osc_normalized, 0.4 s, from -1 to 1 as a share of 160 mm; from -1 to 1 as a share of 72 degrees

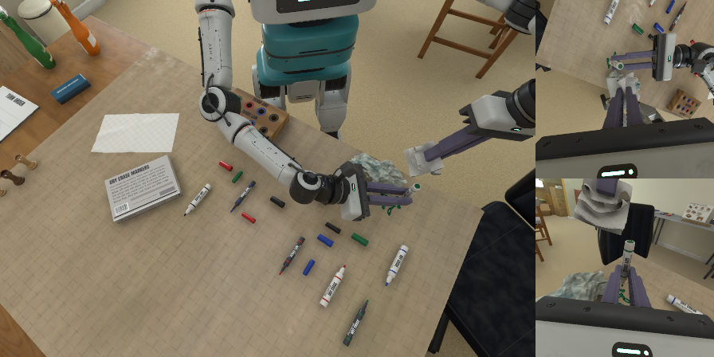R 580 156 936, 9 95 -30, 100 -9 -1, 16. L 540 184 1065, -12 -34 -93, -2 -94 34, 7. Camera 807 -160 1598, -43 -2 -90, 10 99 -7

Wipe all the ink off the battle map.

[0.293, -0.333, 0.249, 0.156, 0.081, -0.067, 1.00, 0.121, -0.018, -0.230, 0.080, -0.048, -0.074, 0.89]
